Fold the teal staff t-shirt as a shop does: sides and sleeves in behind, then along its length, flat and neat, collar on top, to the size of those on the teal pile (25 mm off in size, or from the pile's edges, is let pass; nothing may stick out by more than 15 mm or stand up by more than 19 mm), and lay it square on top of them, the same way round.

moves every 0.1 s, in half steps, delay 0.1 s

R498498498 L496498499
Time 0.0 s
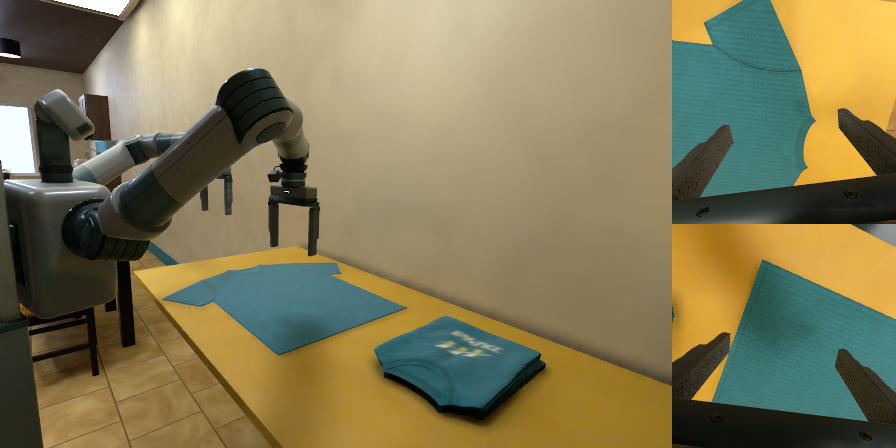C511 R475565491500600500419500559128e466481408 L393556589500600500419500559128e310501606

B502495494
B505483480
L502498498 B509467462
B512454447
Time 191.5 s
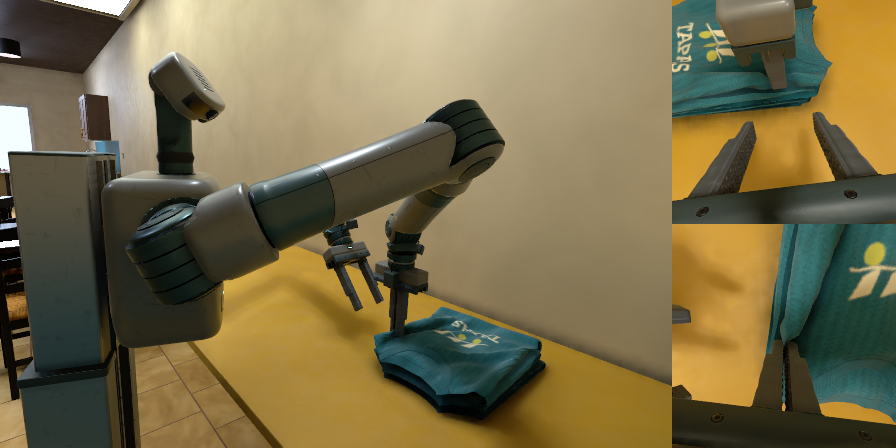C511 R543608460500600500565500424004e546494389 L528597477542577452424500435070e454560579

R497500496
R497502496
L499500496
hold
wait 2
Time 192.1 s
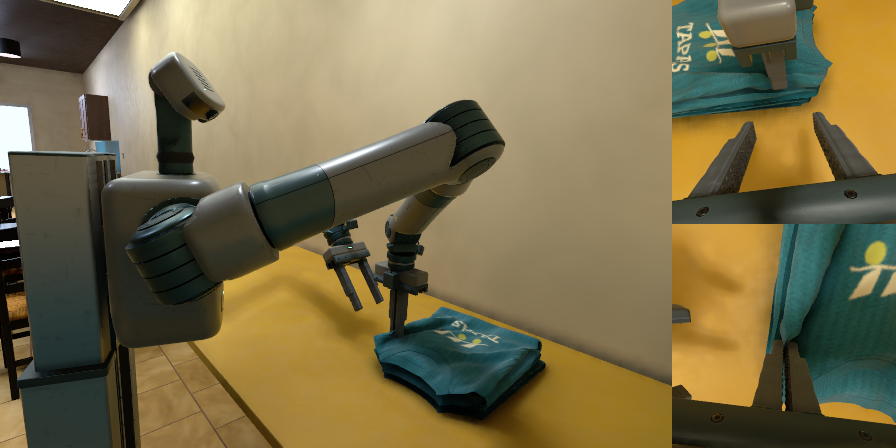C511 R543609460500600500565500424004e546494389 L528597477542577452424500435070e454560578

R498498498500500500516
R496498501500500500528
R491498505
R487498512500500500510
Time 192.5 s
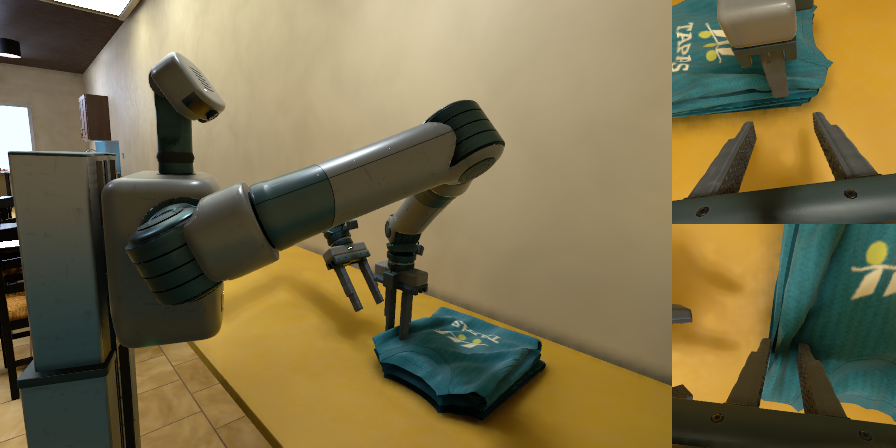C511 R543609460500600500565500424032e546494389 L528597476542577452424500435070e454561578

R484498514
R484496516500500500506
R484494514
R485492512
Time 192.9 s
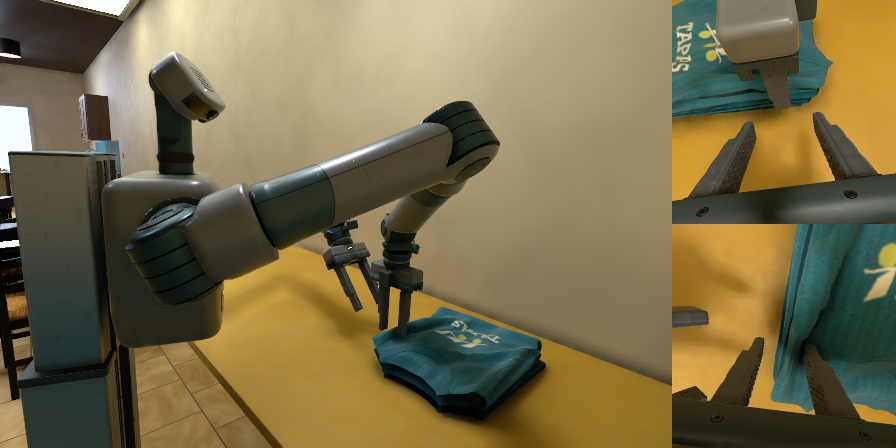C511 R540609463500600500565500424048e545494392 L528597477542577452424500435070e454561578

hold
hold
hold
hold
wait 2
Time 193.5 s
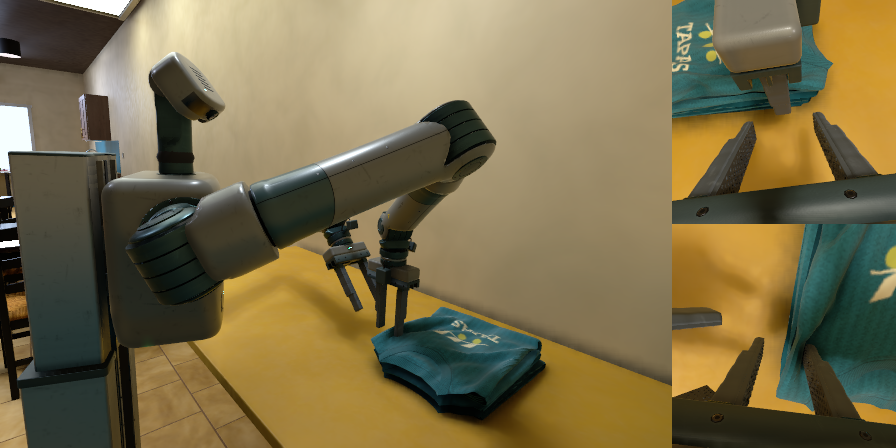C511 R539608464500600500565500424048e545493393 L528597477542577452424500435070e454561578

R500496498
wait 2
R500486498502500502500
R502476498504500503500
R504466499504500503500
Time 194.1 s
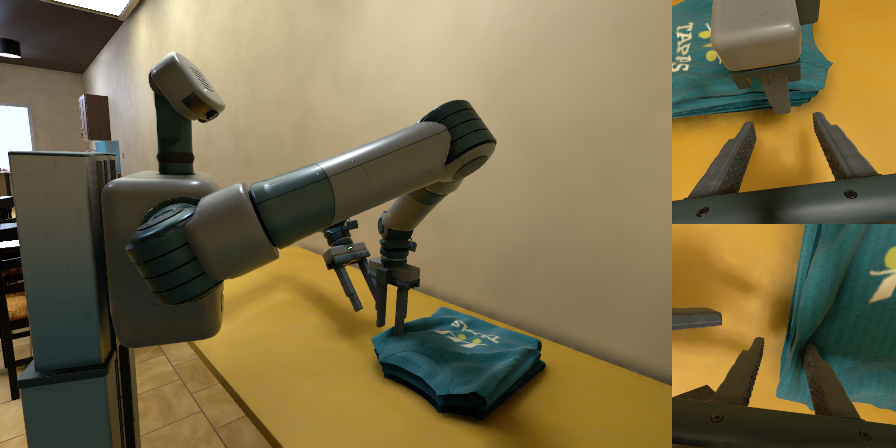C511 R539607464500600500565500424048e545493392 L528597477542577452424500435070e454561578

R504462499504500503503
R506460499505500505500e501490476
R510458499507500505500
R514456498507500505500
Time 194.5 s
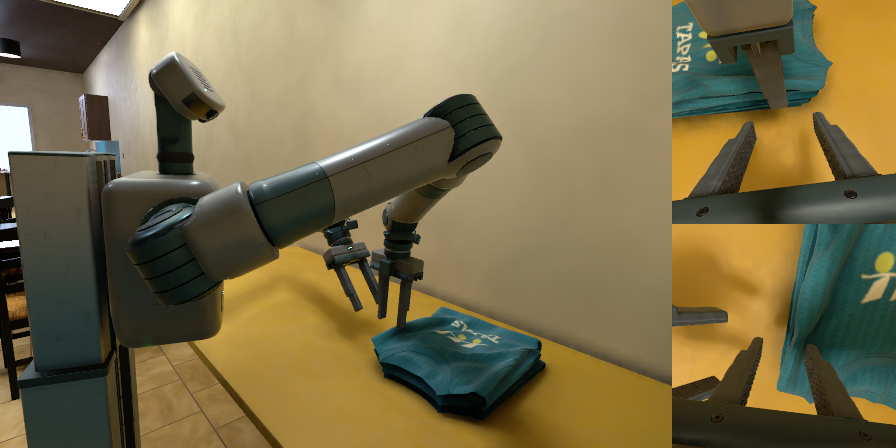C511 R540601464497600503565504424051e545490387 L528597477542577452424500435070e454560578

R520452495507500505500
R525450493507500505500
R531448488507500505503
R537446487507500507500
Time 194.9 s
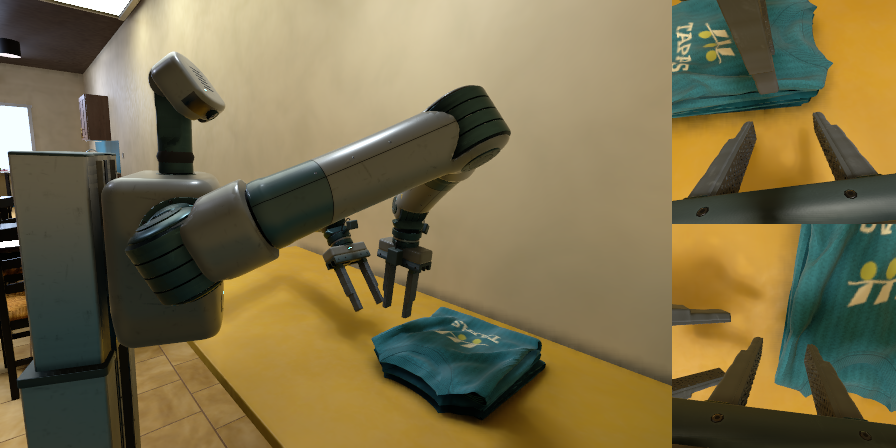C511 R544593464494600507565509425051e545489381 L528597477542577452424500435070e454560578

R542444484507500507503
R546442482507500507500
R548444481507500505500
R534460485
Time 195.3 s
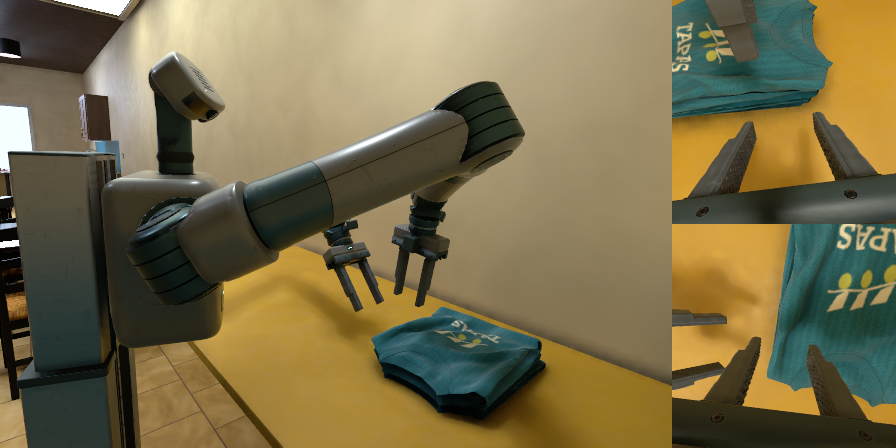C511 R552583461490599511565515425056e546490373 L528597476542577452424500435070e454560578

R517478492504500501500
hold
hold
hold
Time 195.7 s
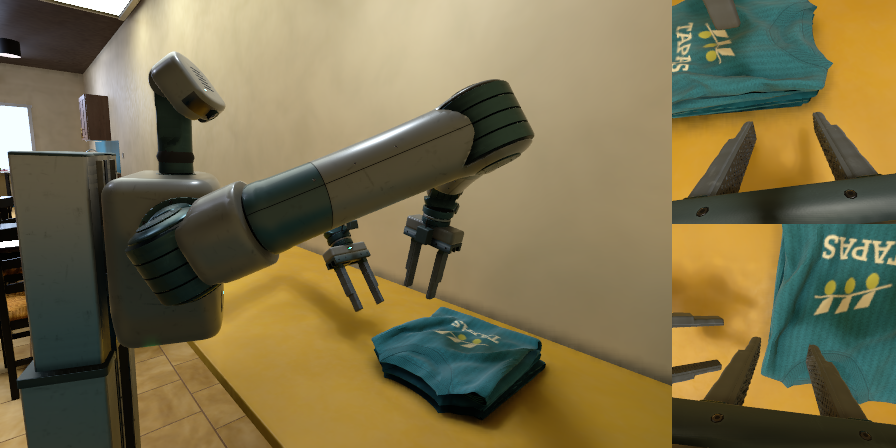C511 R555580460489598513564517425056e546490370 L528597476542577452424500435070e454560578

R509496493500494500500 L500496498
R520494485502486498500 L500496500
R529490478504478497500 L502494502
R535490475504474497503 L504494501502500502500
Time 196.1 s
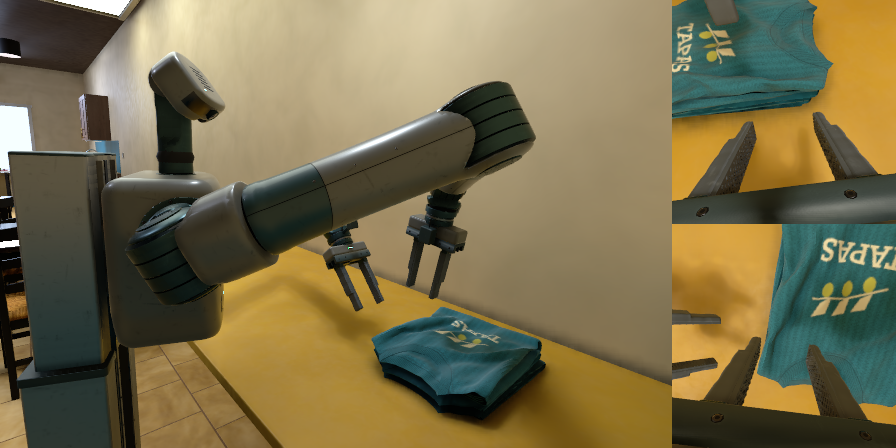C511 R558579458489598513569517430056e547491369 L528597477542577452424500435070e454560578

R537488473504470497500 L508492503
R541488472506468497500 L510494503504500503500
R544488470505466495500 L513494506504500503500
R546488468505464495500 L515492506507500505500
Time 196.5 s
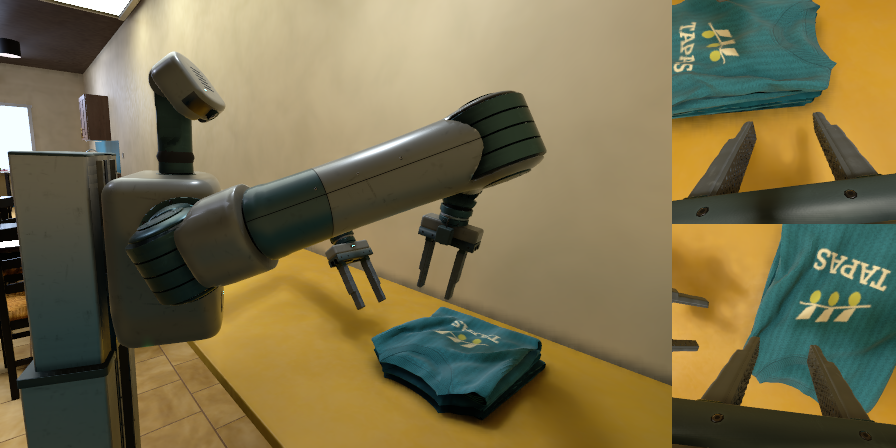C511 R565577454488598514581518444059e548495364 L530596478541578453424500435070e456559578

R548490467505462495500e506518481 L517490508507500505500
R548490467507460495503 L519490508507500507500
R548488469507458495500 L523492509509500507500
R548490469507458495500 L527492508509500507500
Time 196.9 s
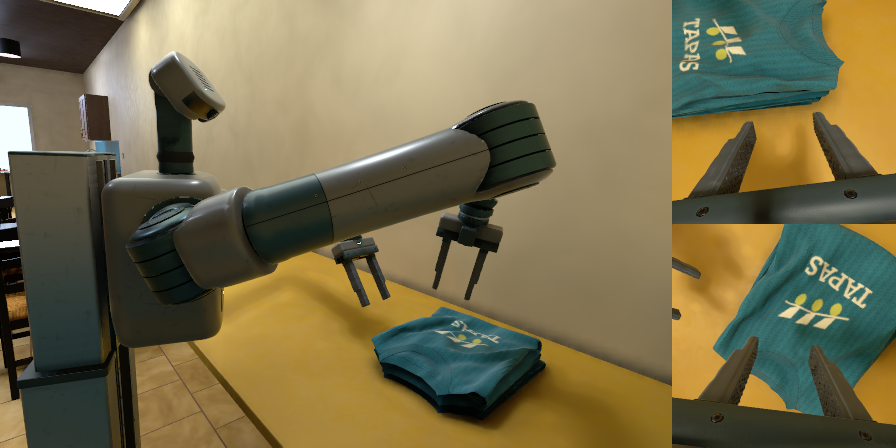C511 R573576449487598515592518465062e549498360 L533595479537582456424500435070e460556576

R546492470507456493500 L536490509511500509500
R546494470507456493500 L543488508512500511500
R545492472507454493500 L551488507514500512500
R545494472507454493503 L557488504516500512500
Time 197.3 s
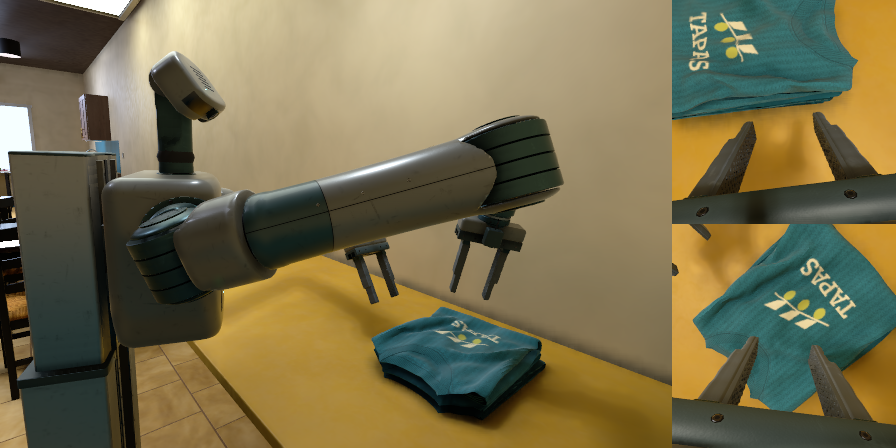C511 R581575444486598516598515491062e550502358 L541594481532586462424500435070e468553572

R543494474509454493500 L561490504516500512500e569466456
R541496474509456493500 L561490502516500512500
R539496475507456493500 L557492501516500512500
R537496477507456493503 L550496499515500510500
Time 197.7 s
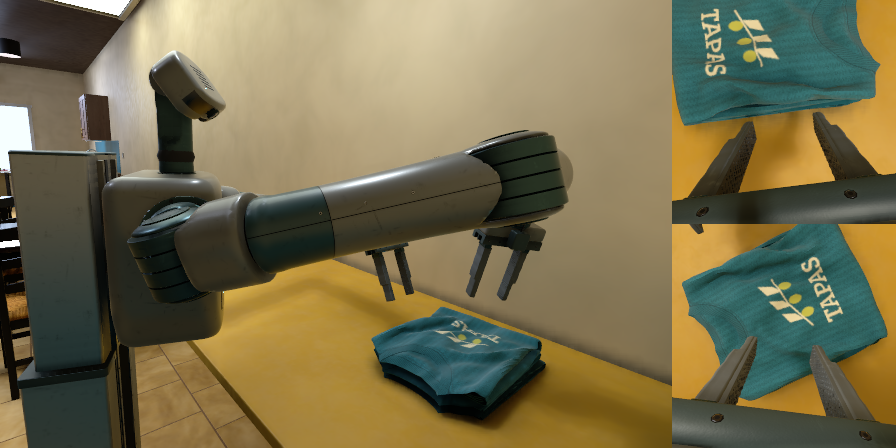C511 R589574440486597517598511519065e551506357 L551592481525592470424499435070e480547565

R536496479507458493500 L548498500513498510500
R532496482507460493500 L544498498513498508500
R530496484507462493500 L542500498511500509500
R528496484507462493500 L538500497511500509500
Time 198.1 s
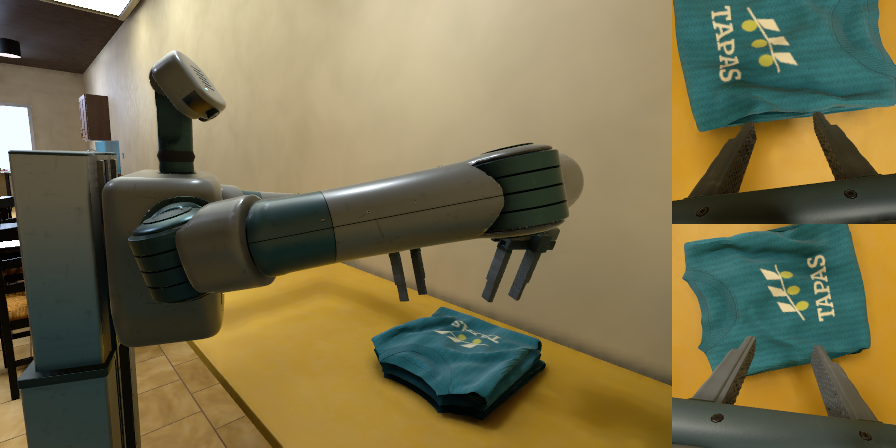C511 R595574436485597518590506542068e552509357 L559592481520595477424500435070e488543557

R524496487505466495500 L536500495511500507500
R521498489505468495503 L532500496511500507500
R517498492505472495500 L527502494509500505500
R513498492505476495500 L522502495507500505500
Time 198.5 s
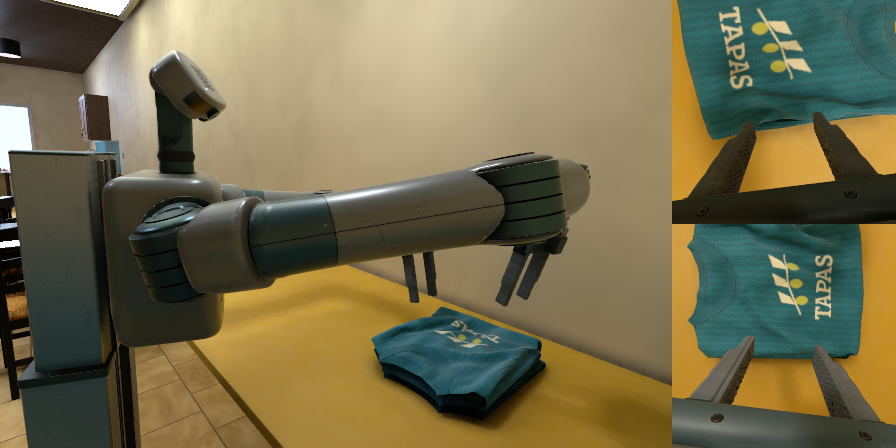C511 R600574434484597518580502560071e553511358 L566593480515597482424500435070e494541550

R509496495501484496500 L514500498
R502498498500492498500
R498498500
L498498500
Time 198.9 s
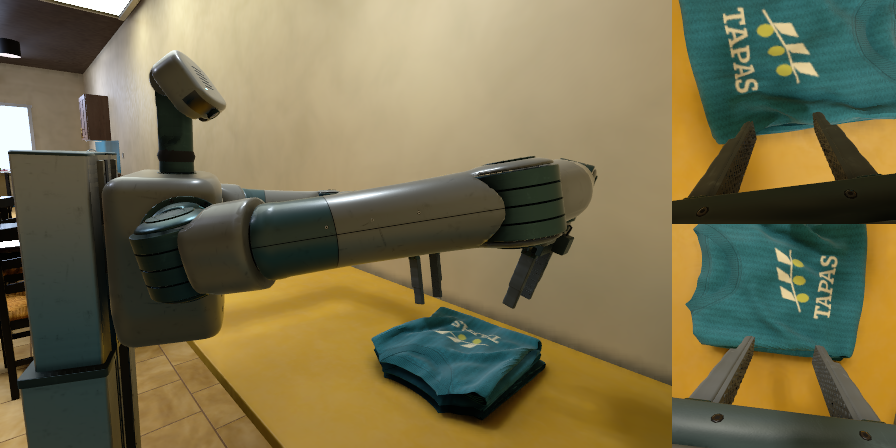C511 R601573433484597518576500565071e553512358 L568593480514598484424500435070e496540548

hold
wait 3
R496498503
hold
hold
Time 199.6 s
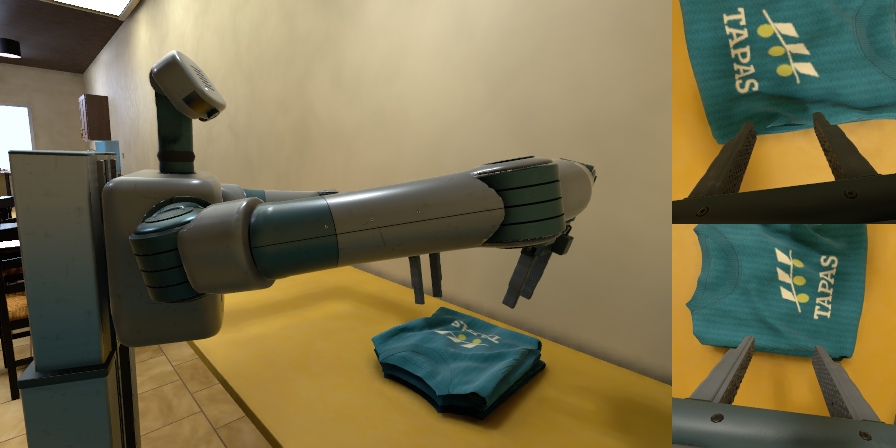C511 R601574434484597518576500565071e553512359 L568593480514598484424500435070e496540548

hold
L508506487500500500492
L519516473500500500484
L525522462
L525524462500500500495
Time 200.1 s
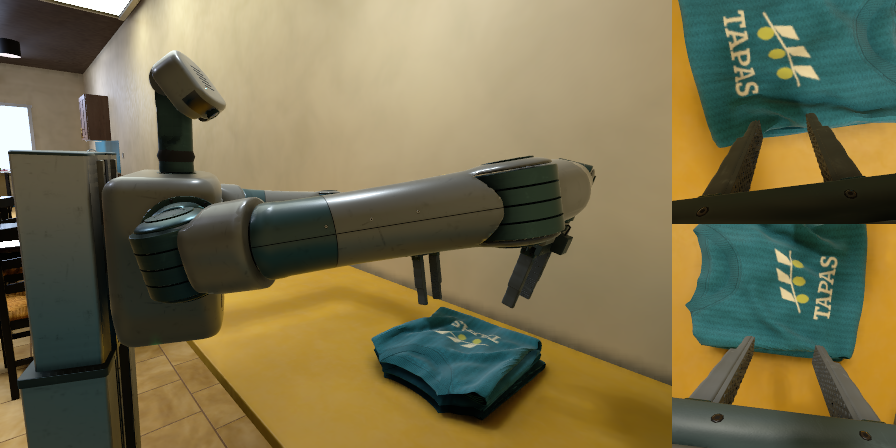C511 R601573434484597518576500565071e553512359 L570595477513598484424500435054e499541544

L522524467
R496496501 L516524472500500500497
L513524478
L510524485
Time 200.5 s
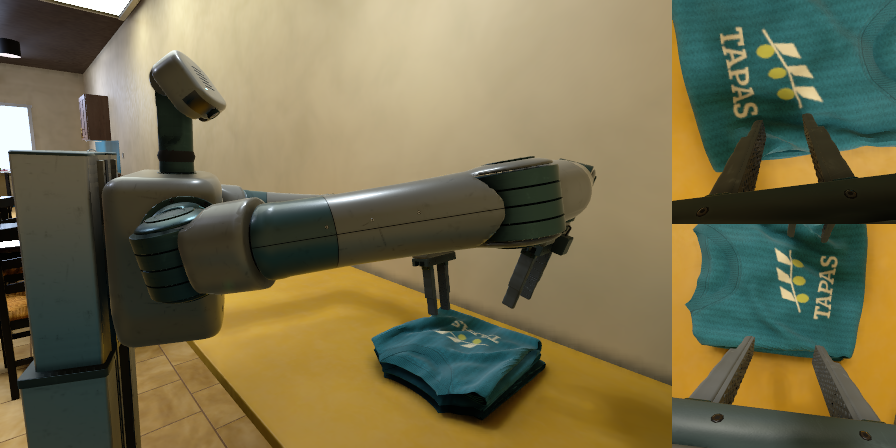C511 R601574434484597518576500565071e553511359 L574599472513598484424500435046e502543539

L509524489
L505526493
L503526496
L500526498
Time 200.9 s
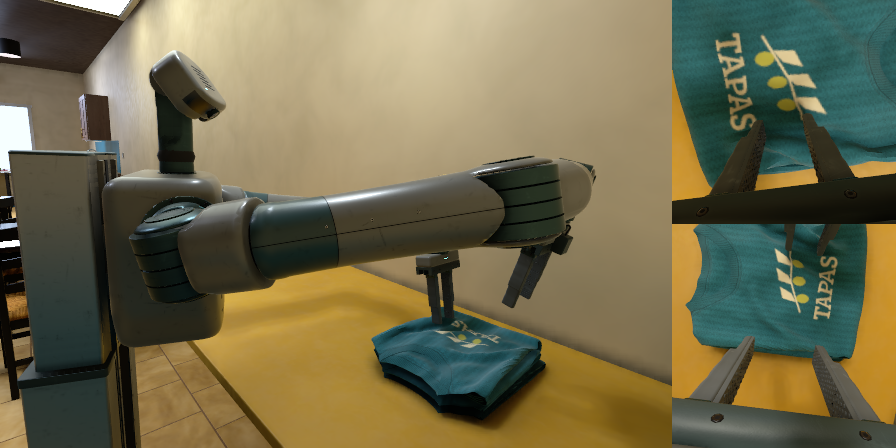C511 R601573434484597518576500565071e553511359 L575604470513598484424500435046e503546537

L498520498
L498514500
L495508505500498498497
L493504509500498498508
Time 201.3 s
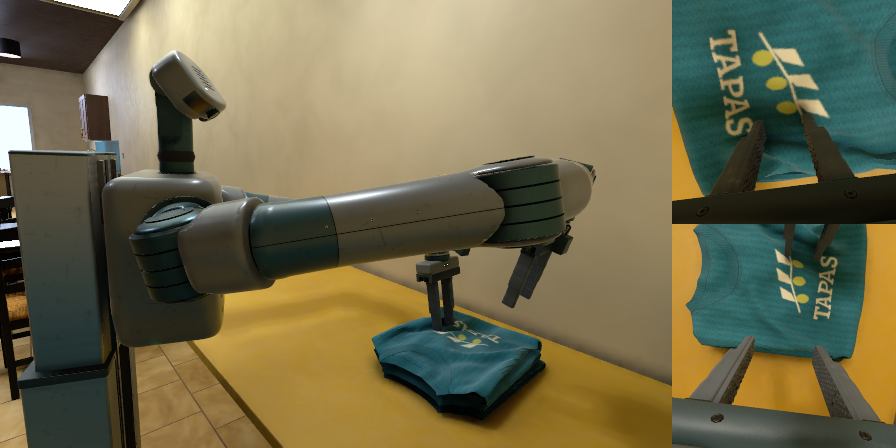C511 R601573434484597518576500565071e553511359 L576608469513598484424500435045e503548537

L488502514
L486500516
L486500518
L488500516
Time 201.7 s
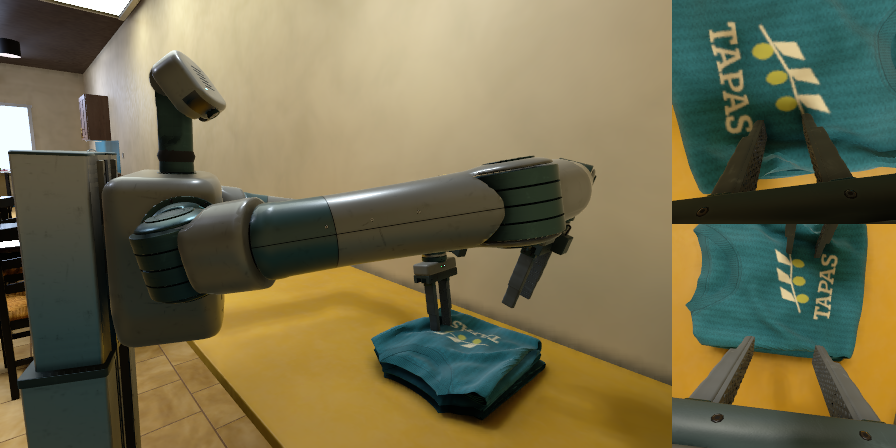C511 R601573434484597518576500565071e553511359 L574609472514598484424500435044e501548539

L488500516502502502500
L488500516
L486500518502500502500
L488500518502500502500
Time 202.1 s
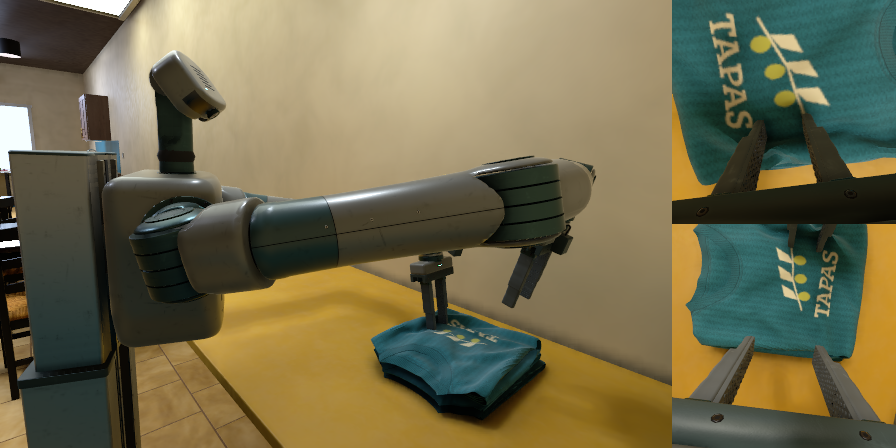C511 R601573434484597518576500565071e553512359 L572609474513598485424500435044e500548541

L488500518503500504500
L488500516504500503500
L490500515
L490500515504500503500
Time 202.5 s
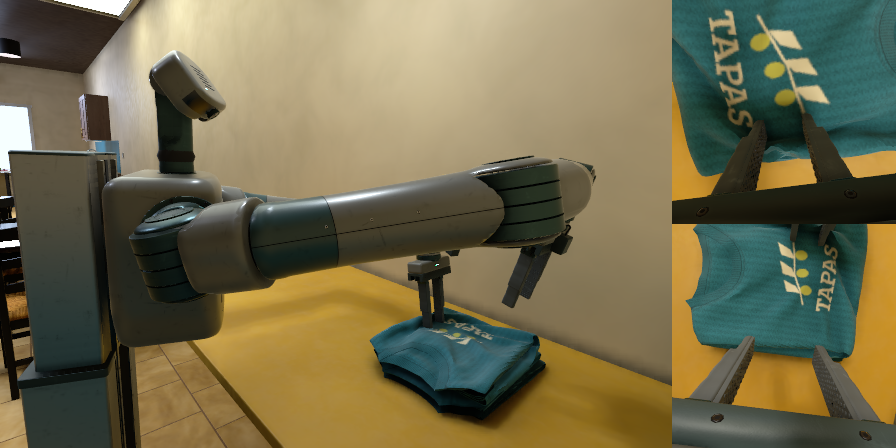C511 R601573434484597518576500565071e553511359 L571609477512598486424500435044e499548543

L490500515504500503500
L490500513504500503500
L492500513504500503500
L492500513504500503500
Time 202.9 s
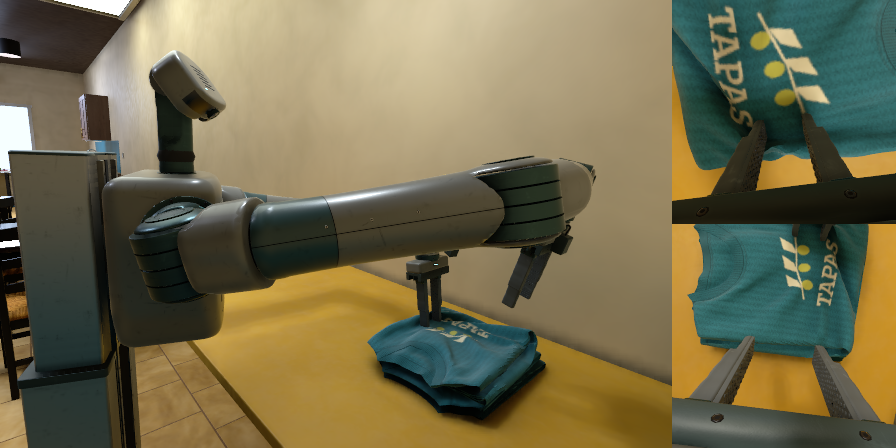C511 R601573434484597518576500565071e553511359 L570610479510599489424500435044e499547543

L492502513505500505500
L491502511505498505500
hold
L495500505502500502500
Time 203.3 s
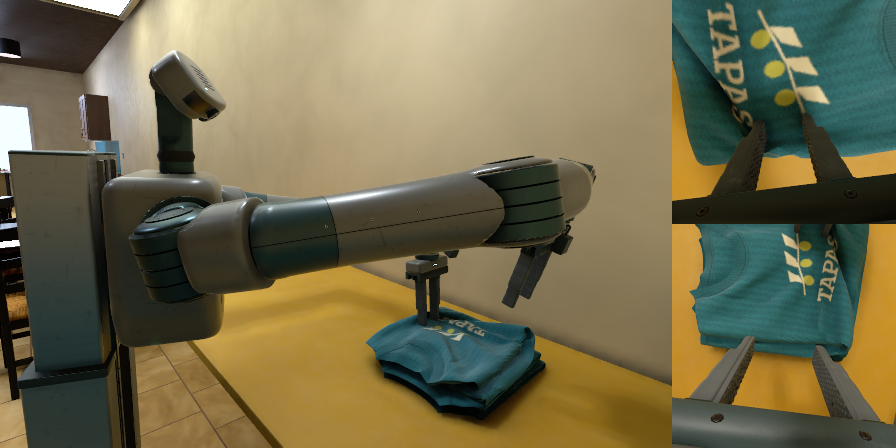C511 R601573434484597518576500565071e553511359 L569610481507599491424500435044e499547543

hold
hold
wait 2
L498498500
R496500501500500500510
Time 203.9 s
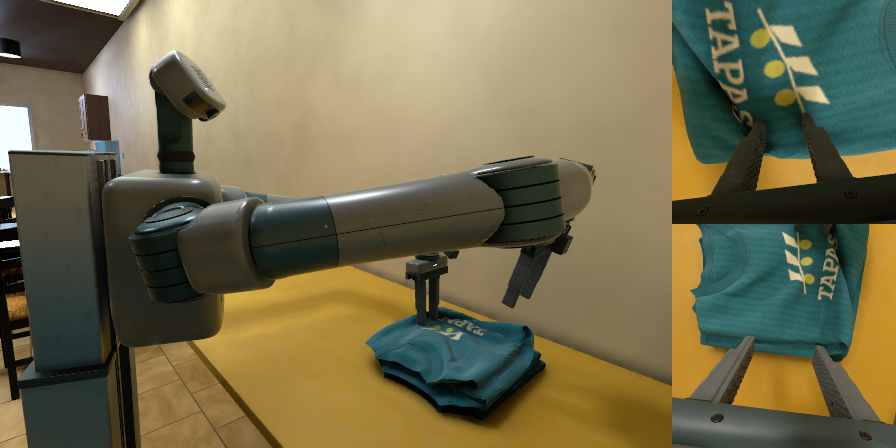C511 R601573434484597518576500565071e553511359 L568610482507599492424500435044e499546543

R493514505500500498500 L498490500
R491528507497500496510 L498484500
R487540510495500495500e503510510 L498476500
R487542510493500495509 L496474501500500500503
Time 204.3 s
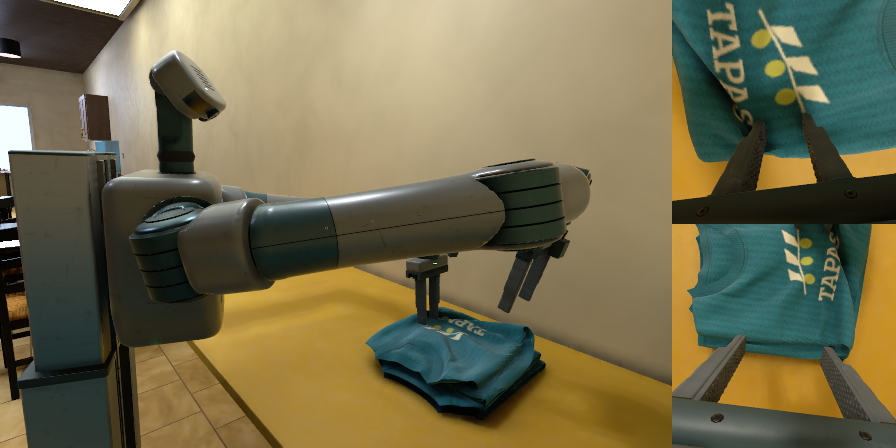C511 R600578435486598517576500565091e553513358 L569608481507599492424500435044e499545542

R485542512493500495500 L496470501
R485542510493500495507 L496468501500500500505
R487544510495500495500 L496464501500500498500
R489542508495500495506 L494462501497500496504
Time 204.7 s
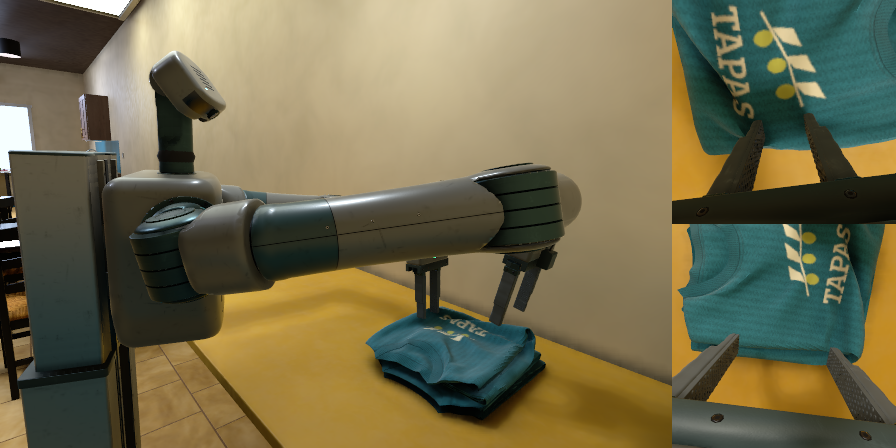C511 R598585436489599513576500565107e554514360 L568603482507599492424500435049e499543543

R489544510495500495500 L490458501496500497500
R487542510493500495505 L484454504493500495504
R485544512493500493500 L482454504493500493500
R487544510493500493504 L480454505491500493503
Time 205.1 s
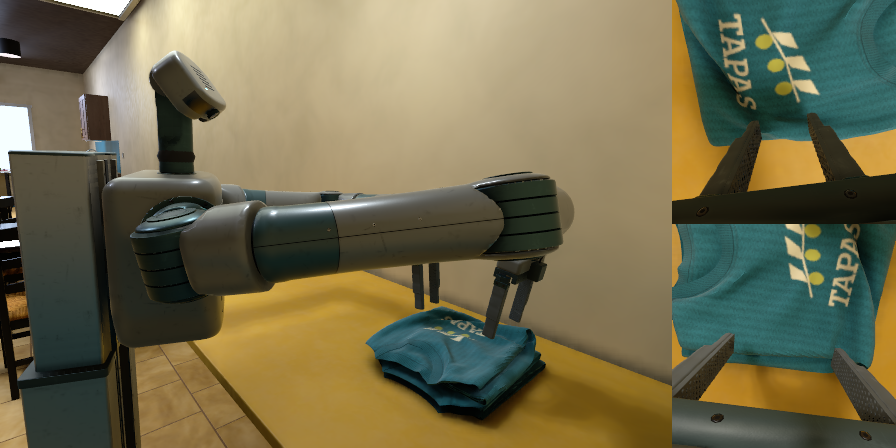C511 R596593438492599510576500565118e554517361 L567596482510599489424500435057e497540546

R487544510493500493500 L482460502491500493500
R489544508493500493500 L484466502493500495500
R489540508493500495500 L488478502496500497500
R493536505495500495500
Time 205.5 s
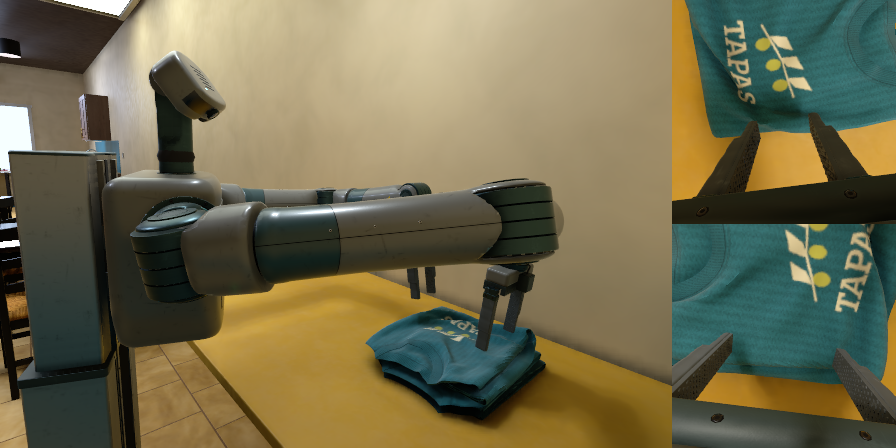C511 R595601440496600505576500565122e555519363 L564590483514598485424501435060e494538550

R495532505 L496494499
R496528501497500496503e502510514 L498496500
R496524501498500498500
R496520501498500498500
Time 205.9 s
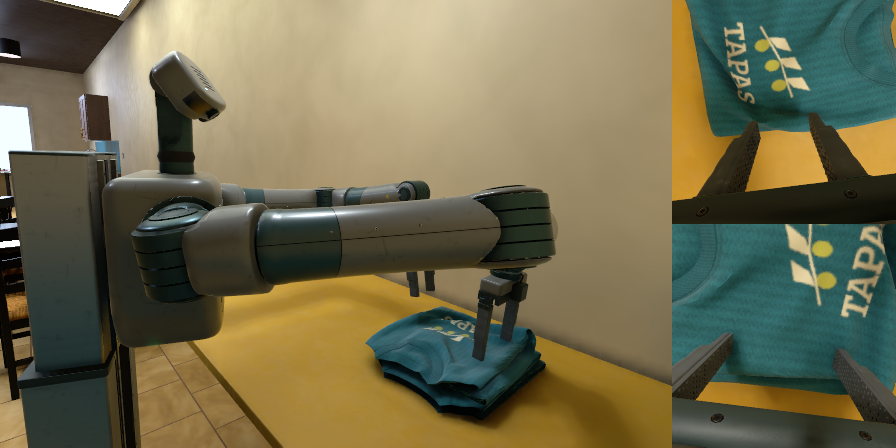C511 R594606440498600503576500565125e555521365 L564590483514598484424500435060e494538551

R498516500
R498514500498500498497
R498510500
R498504500500500500500
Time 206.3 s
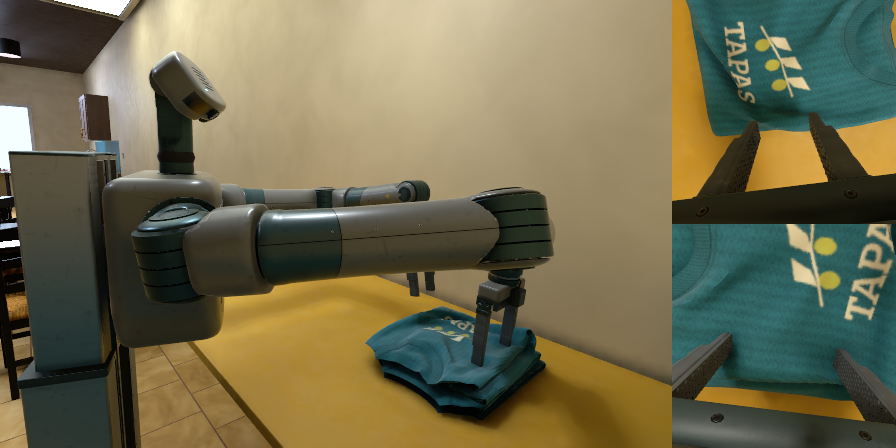C511 R594609440498600502576500565122e555522366 L564590483514598484424500435060e494538551

hold
hold
hold
hold
R496498499500500500503
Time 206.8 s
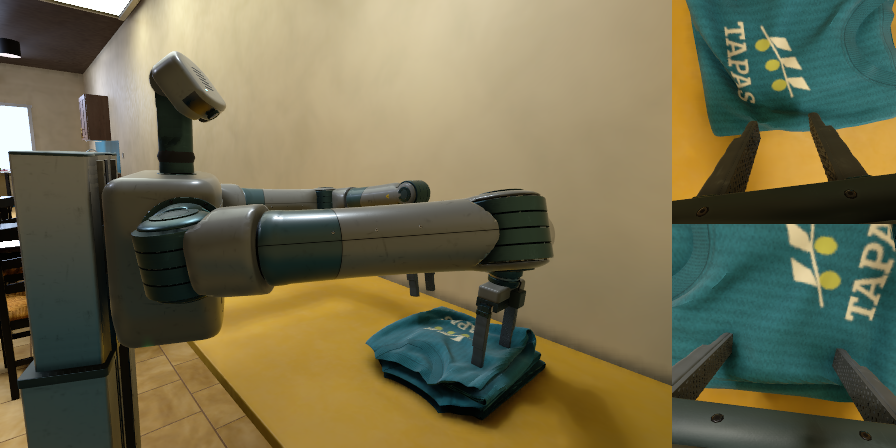C511 R594609440498600503576500565122e555522366 L564590483514598484424500435060e494538551

hold
R498498500500500500497
hold
R498498500
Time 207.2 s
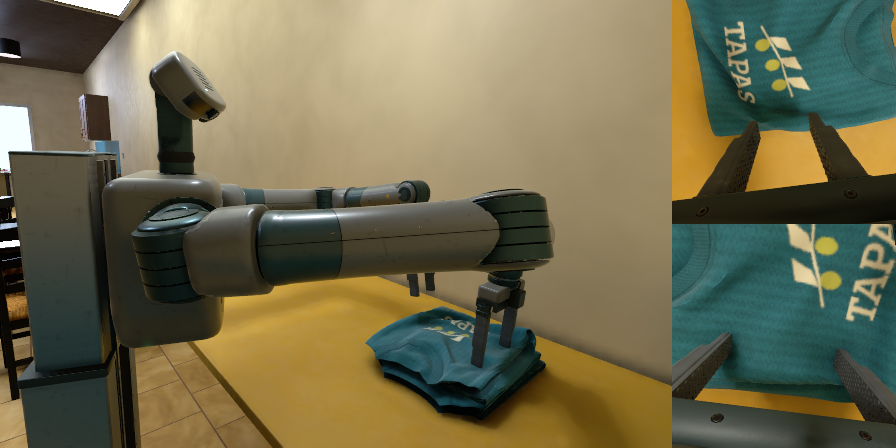C511 R594609440498600503576500565122e555522366 L564590483514598484424500435060e494538551

hold
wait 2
R499498496
R501498494500500500503
R503498492
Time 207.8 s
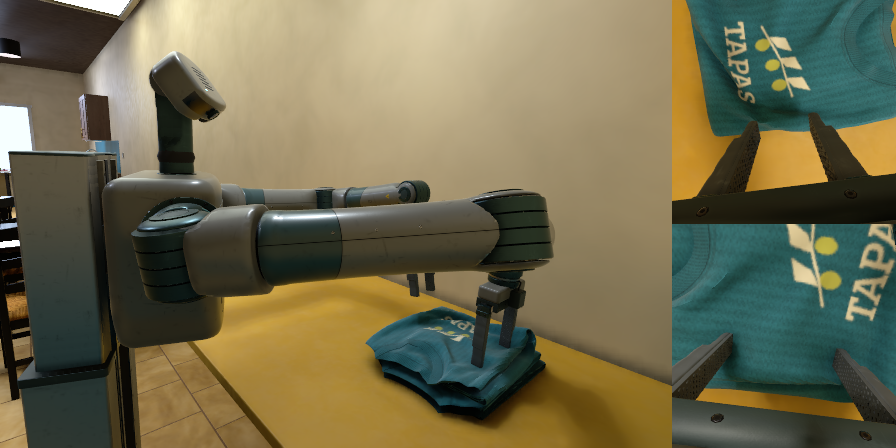C511 R594609440498600503576500565122e555522365 L564590483514598484424500435060e494538551

R505498491
R505498491
R505498491
R503498492500500498497
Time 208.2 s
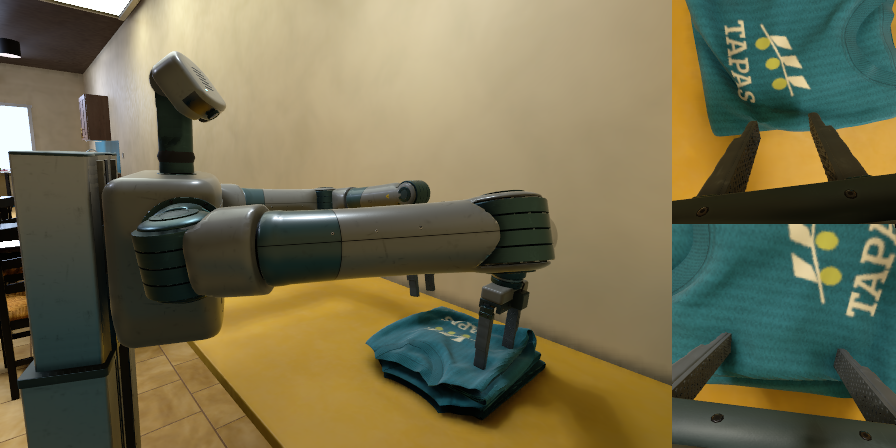C511 R596609439497600503576500565125e555522365 L564590483514598484424500435060e494538551

R503498492
R503498492
R505496491500500500500
R505498491
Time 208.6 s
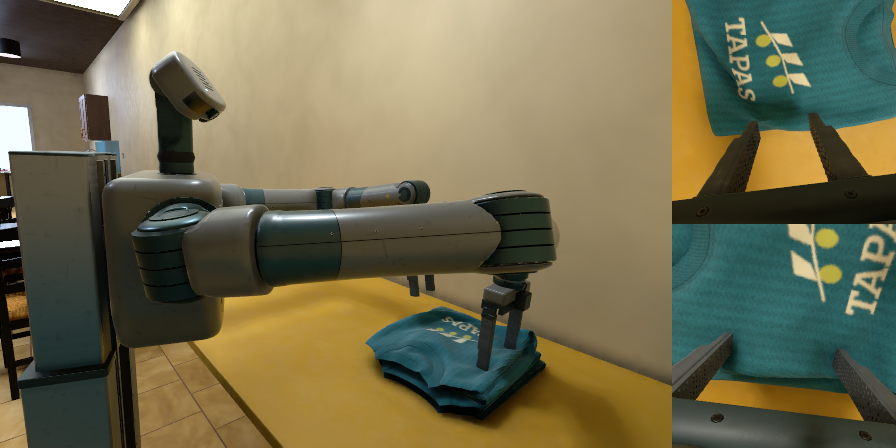C511 R596609437498600503576500565122e555522364 L564590483514598484424500435060e494538551

R505498491
R503498492500500500503
R503498492
R501498494
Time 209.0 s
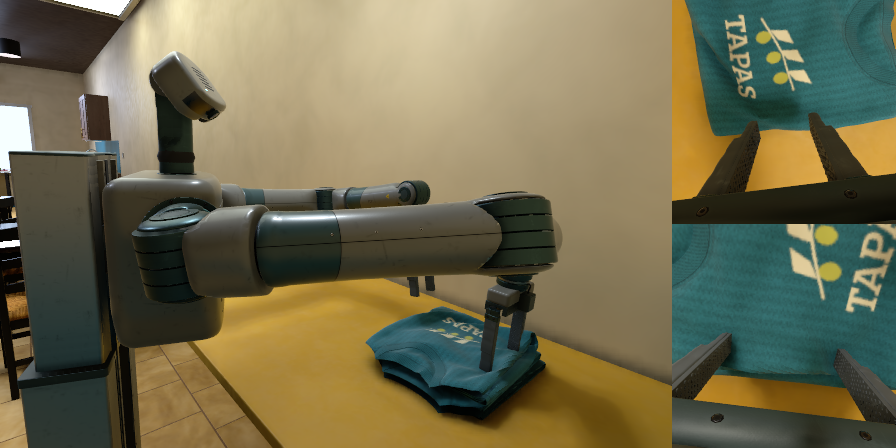C511 R597609436498600503576500565125e555523363 L564590483514598484424500435060e494538551

R499498496500500500497
hold
hold
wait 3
R498498500500500500503
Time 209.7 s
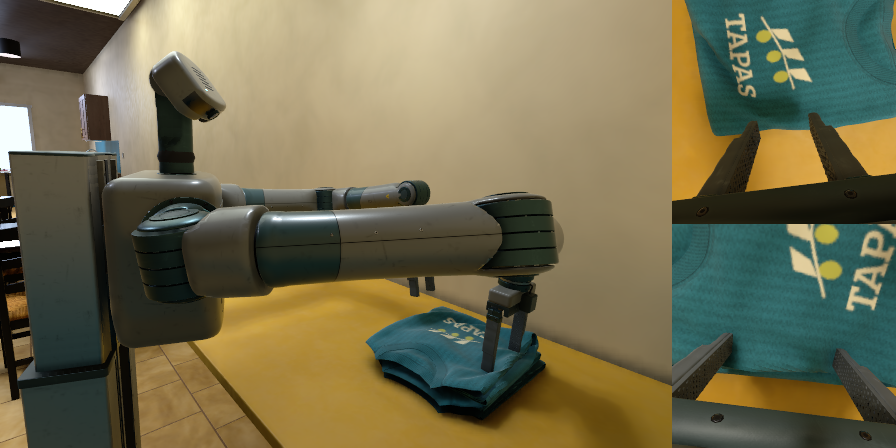C511 R598609435498600503576500565122e555523362 L564590483514598484424500435060e494538551

hold
R498498500500500500497
hold
R500498498
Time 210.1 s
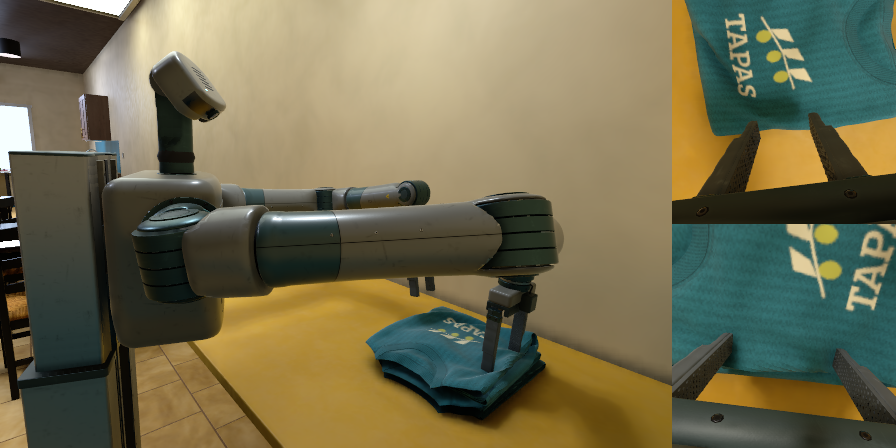C511 R598609435498600503576500565122e555523363 L564590483514598484424500435060e494538551

R501498496
R503498492
R503498492
R503498490500500498503
R503498492
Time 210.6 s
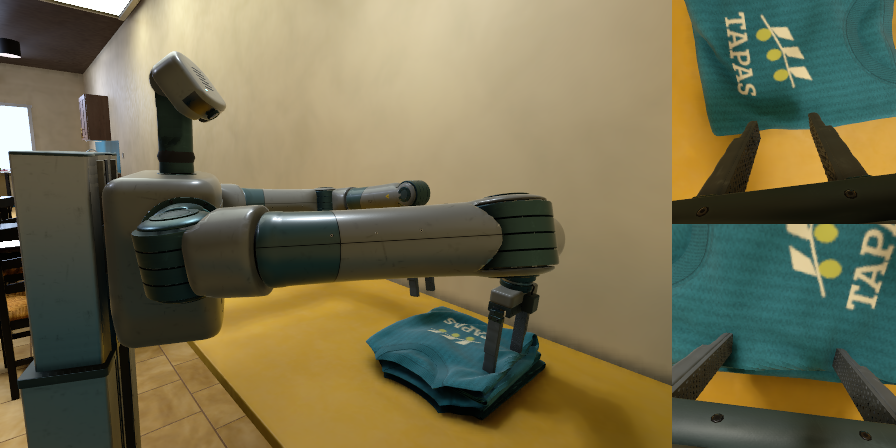C511 R599610434498600503576500565124e555523362 L564590483514598484424500435060e494538551

R505498491500500500497
R505498491
R505498489
R503498490
